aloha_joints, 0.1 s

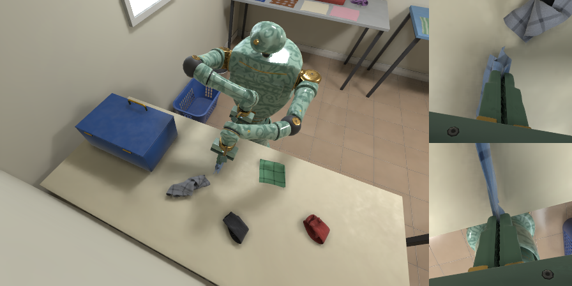R joints 128 10 -104 110 -104 96 -114, 424 -12 134, 8 -12 -99, 1 -99 12, 2. L joints 100 2 -71 58 108 -110 90, 651 -14 134, 17 -14 -98, 0 -99 14, 2. Torso joints 201. Base. Camera 1077 148 960, -51 -23 -83, -42 91 1
[1.740, 0.037, -1.239, 1.015, 1.886, -1.928, 1.568, 0.02, 2.234, 0.173, -1.822, 1.923, -1.824, 1.682, -1.995, 0.02, 0.201, 0.000, 0.000, 0.000]

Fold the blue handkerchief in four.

[1.696, 0.116, -1.219, 1.102, 1.872, -1.888, 1.552, 0.03, 2.217, 0.096, -1.837, 1.866, -1.830, 1.688, -1.983, 0.03, 0.201, 0.000, 0.000, 0.000]
